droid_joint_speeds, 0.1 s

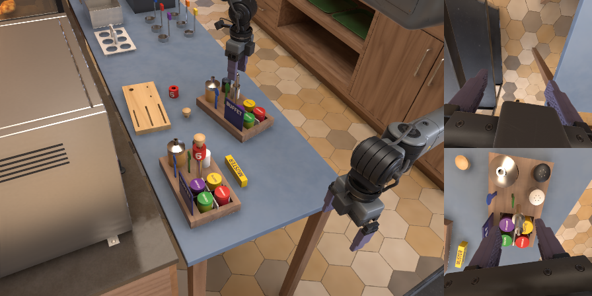R joints 58 74 -105 128 -56 -34 9, 232 -321 176, 0 0 -100, -81 -59 0, 54. L joints -29 -5 10 129 4 -99 -15, 255 298 179, 0 0 -100, 0 -100 0, 94. Torso joints 628. Base. Camera 698 591 851, -30 -64 -71, -92 38 5

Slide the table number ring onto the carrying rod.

[0.18, 0.23, 0.16, -0.08, -0.14, 0.32, -0.37, 0.43, 0.00, 0.00, -0.01, 0.00, 0.00, 0.00, 0.01, 0.00, 0.000, 0.000, 0.000, 0.00]
